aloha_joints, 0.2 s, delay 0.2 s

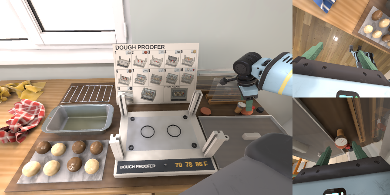R joints 86 81 -69 87 69 -99 -47, 388 -642 77, -25 -31 -91, 79 -61 -1, 66. L joints 112 77 -73 113 94 -99 26, 433 414 213, 8 -2 -100, -17 -99 0, 110. Torso joints 426. Base. Head -24 43. Camera 179 -34 520, 67 -30 -68, -41 -91 0
[1.963, 1.352, -1.274, 1.978, 1.634, -1.736, 0.458, 1.00, 1.501, 1.409, -1.206, 1.515, 1.203, -1.731, -0.829, 0.60, 0.426, 0.000, 0.000, 0.000, -0.424, 0.749]

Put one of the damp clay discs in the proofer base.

[1.963, 1.351, -1.274, 1.977, 1.634, -1.736, 0.458, 1.00, 1.444, 1.416, -1.229, 1.494, 1.192, -1.653, -0.823, 0.60, 0.426, 0.000, 0.000, 0.000, -0.424, 0.749]
